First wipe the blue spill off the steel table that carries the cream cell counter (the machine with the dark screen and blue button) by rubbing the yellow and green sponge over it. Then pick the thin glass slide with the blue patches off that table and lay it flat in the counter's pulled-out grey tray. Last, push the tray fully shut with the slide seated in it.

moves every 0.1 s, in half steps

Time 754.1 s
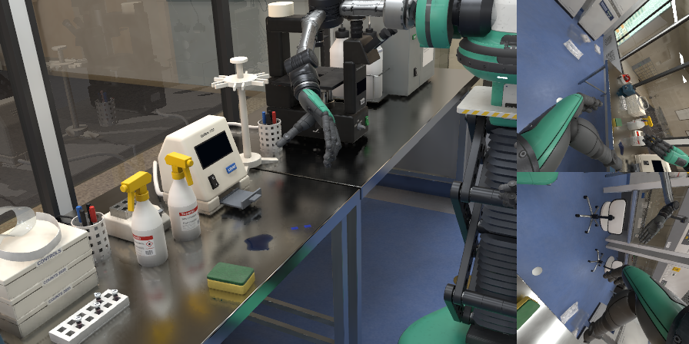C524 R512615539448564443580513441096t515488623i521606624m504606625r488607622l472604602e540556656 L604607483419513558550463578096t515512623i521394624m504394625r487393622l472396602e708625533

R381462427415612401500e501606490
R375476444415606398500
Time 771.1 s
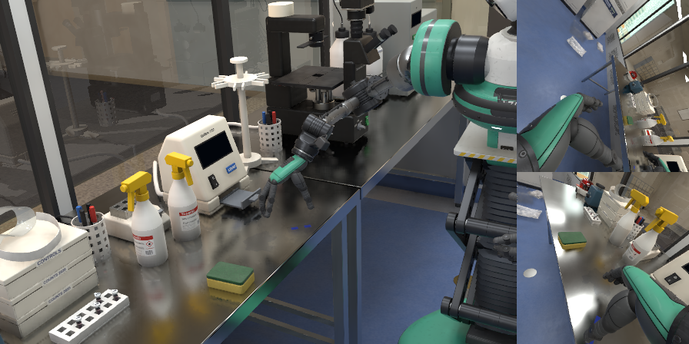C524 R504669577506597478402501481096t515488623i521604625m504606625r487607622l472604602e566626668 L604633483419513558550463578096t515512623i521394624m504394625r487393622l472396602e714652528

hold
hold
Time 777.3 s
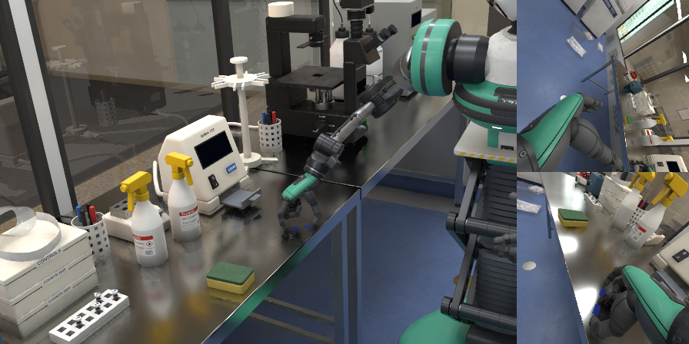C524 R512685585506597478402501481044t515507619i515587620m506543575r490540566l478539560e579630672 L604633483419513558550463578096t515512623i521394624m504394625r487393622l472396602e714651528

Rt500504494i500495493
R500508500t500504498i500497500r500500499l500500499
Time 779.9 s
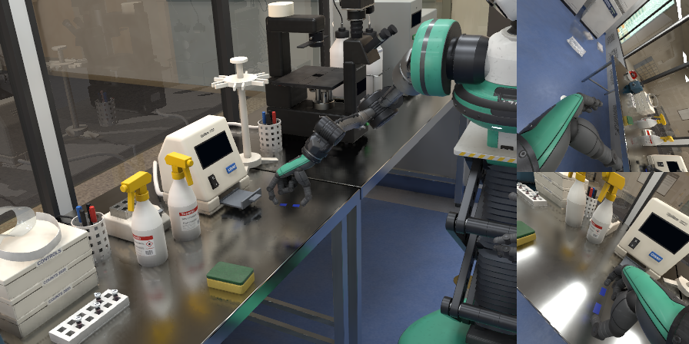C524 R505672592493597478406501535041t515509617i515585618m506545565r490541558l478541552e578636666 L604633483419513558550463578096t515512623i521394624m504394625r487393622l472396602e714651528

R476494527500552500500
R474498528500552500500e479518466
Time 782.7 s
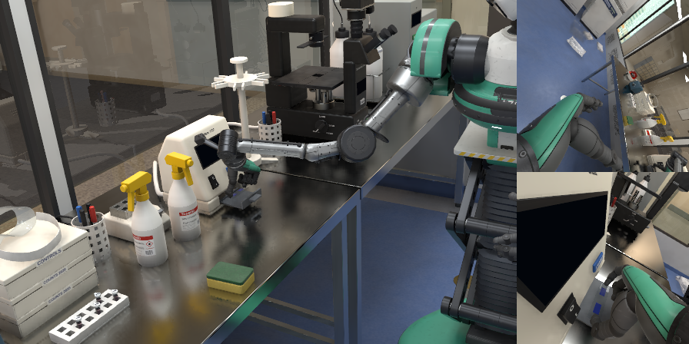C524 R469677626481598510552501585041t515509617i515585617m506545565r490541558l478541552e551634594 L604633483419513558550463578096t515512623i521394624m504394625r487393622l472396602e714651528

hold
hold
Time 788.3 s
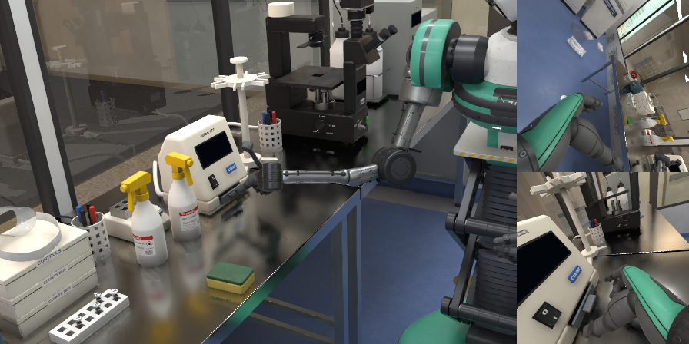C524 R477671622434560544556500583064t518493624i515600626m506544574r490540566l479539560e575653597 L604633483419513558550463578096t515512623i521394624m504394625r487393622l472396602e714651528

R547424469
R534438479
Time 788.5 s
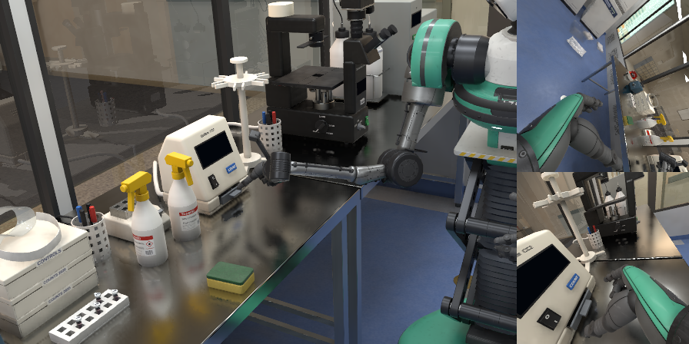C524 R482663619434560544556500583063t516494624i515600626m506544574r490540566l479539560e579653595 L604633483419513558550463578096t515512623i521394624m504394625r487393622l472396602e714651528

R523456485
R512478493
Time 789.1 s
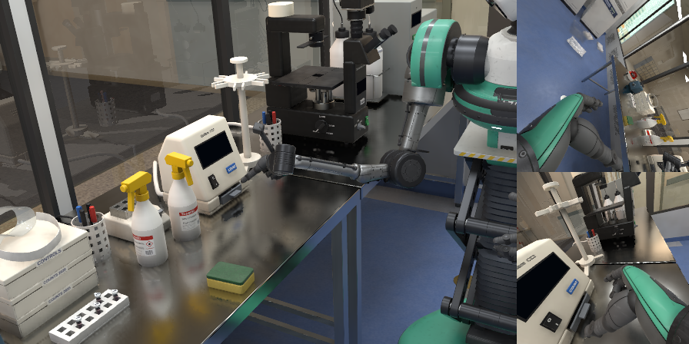C524 R484659618434560545556500583063t516494624i515600626m506544574r490540566l479539560e580653593 L604633483419513558550463578096t515512623i521394624m504394625r487393622l472396602e714651527

hold
hold
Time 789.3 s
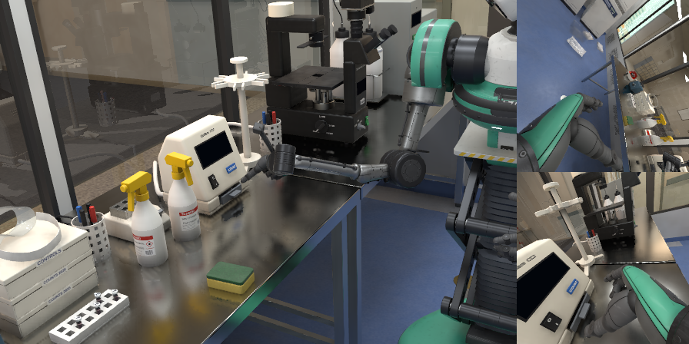C524 R484659618434560545556500583063t516494624i515600626m506544574r490540566l479539560e580653593 L604633483419513558550463578096t515512623i521394624m504394625r487393622l472396602e714651527

hold
hold
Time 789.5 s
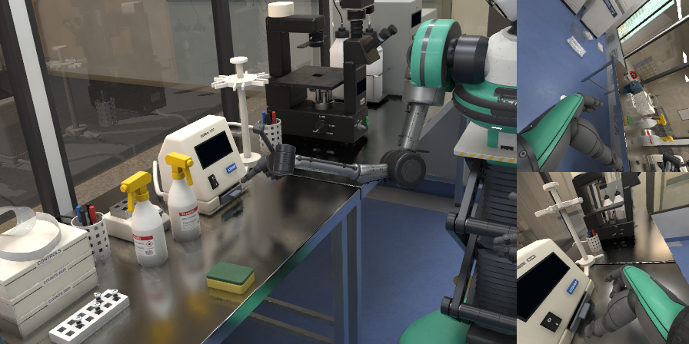C524 R484659618434560545556500583063t516494624i515600626m506544574r490540566l479539560e580653593 L604633483419513558550463578096t515512623i521394624m504394625r487393622l472396602e714651527

hold
hold
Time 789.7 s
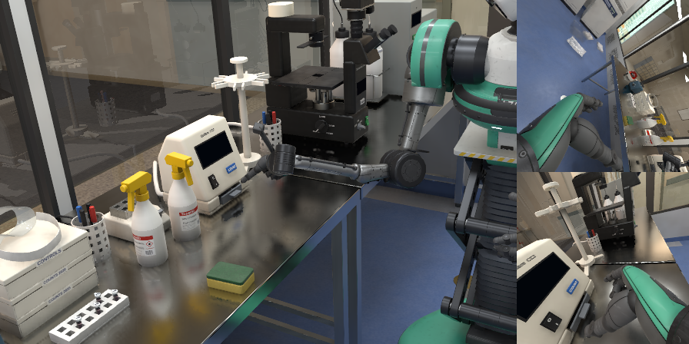C524 R484659618434560545556500583063t516494624i515600626m506544574r490540566l479539560e580653593 L604633483419513558550463578096t515512623i521394624m504394625r487393622l472396602e714651527

hold
hold
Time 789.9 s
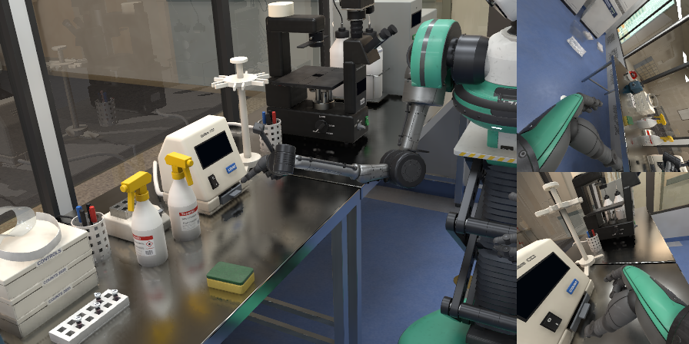C524 R484659618434560545556500583063t516494624i515600626m506544574r490540566l479539560e580653593 L604633483419513558550463578096t515512623i521394624m504394625r487393622l472396602e714651527

hold
hold
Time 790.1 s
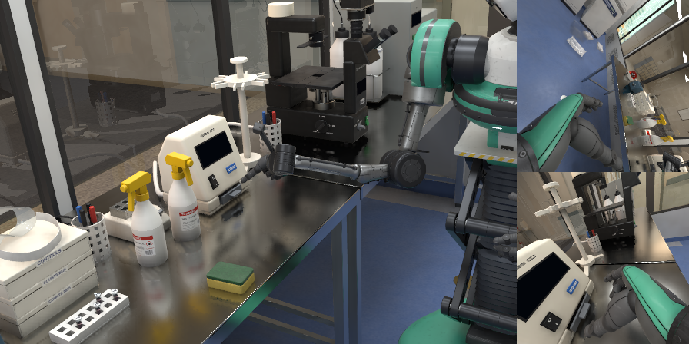C524 R484659618434560545556500583063t516494624i515600626m506544574r490540566l479539560e580653593 L604633483419513558550463578096t515512623i521394624m504394625r487393622l472396602e714651527

done
